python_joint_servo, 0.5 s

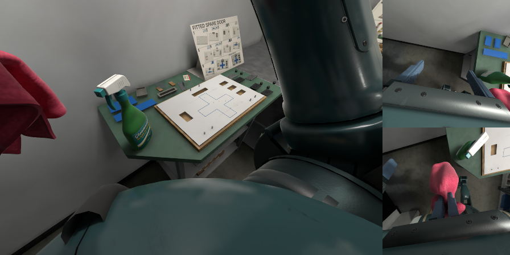R joints 137 -5 -85 65 -47 108 -111, 326 93 389, 0 -1 -100, 17 -98 1, 8. L joints 140 68 -99 120 -80 99 -122, 396 302 309, 46 7 -88, 14 -99 -1, 105. Torso joints 305. Base. Head -31 49. Camera 96 -40 417, 56 -34 -76, -52 -86 0
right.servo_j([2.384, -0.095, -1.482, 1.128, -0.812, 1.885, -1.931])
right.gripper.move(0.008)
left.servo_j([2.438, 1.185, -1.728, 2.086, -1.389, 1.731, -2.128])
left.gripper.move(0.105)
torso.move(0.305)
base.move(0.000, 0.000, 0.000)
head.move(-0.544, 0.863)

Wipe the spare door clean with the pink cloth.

right.servo_j([2.383, -0.094, -1.481, 1.129, -0.812, 1.884, -1.934])
right.gripper.move(0.004)
